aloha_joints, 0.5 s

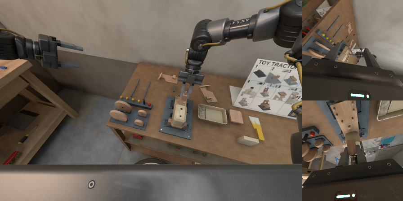R joints 109 19 -126 91 -62 48 -6, 471 -174 959, -48 14 -87, -26 -96 -1, 22. L joints 104 73 -96 109 -36 25 -8, 558 317 1122, 43 -75 -51, 25 -44 86, 71. Torso joints 727. Base. Head 0 55. Camera 122 0 1412, 57 0 -82, 0 -100 0
[1.810, 1.283, -1.675, 1.894, -0.635, 0.433, -0.144, 0.64, 1.906, 0.331, -2.205, 1.583, -1.089, 0.833, -0.098, 0.20, 0.727, 0.000, 0.000, 0.000, -0.002, 0.959]

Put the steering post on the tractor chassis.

[1.810, 1.284, -1.675, 1.895, -0.635, 0.434, -0.144, 0.64, 1.816, 0.321, -2.223, 1.544, -1.054, 0.769, -0.114, 0.10, 0.727, 0.000, 0.000, 0.000, -0.002, 0.959]
